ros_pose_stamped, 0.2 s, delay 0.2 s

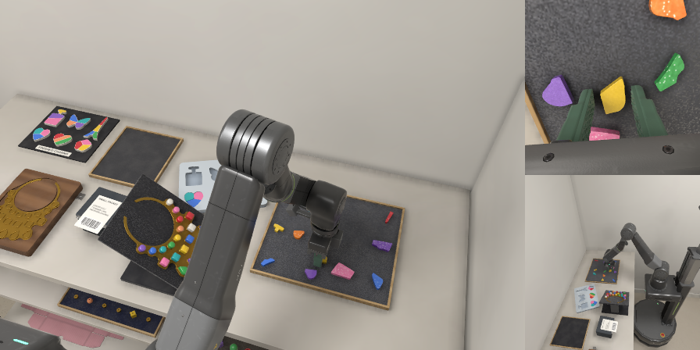R 529 -174 25, 0 0 -100, 100 -10 0, 36. Base. Camera -178 -249 1084, 65 21 -73, 29 -96 -2
pose: {position: {x: 0.5295, y: -0.1740, z: 0.0253}, orientation: {x: -0.741, y: -0.671, z: -0.001, w: 0.001}}
gripper: {position: 0.0365}
base: {forward: 0.0000, left: 0.0000, turn_left: 0.000}

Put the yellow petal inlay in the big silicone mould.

pose: {position: {x: 0.5295, y: -0.1739, z: 0.0293}, orientation: {x: -0.743, y: -0.670, z: 0.000, w: 0.001}}
gripper: {position: 0.0205}
base: {forward: -0.0001, left: 0.0001, turn_left: 0.000}
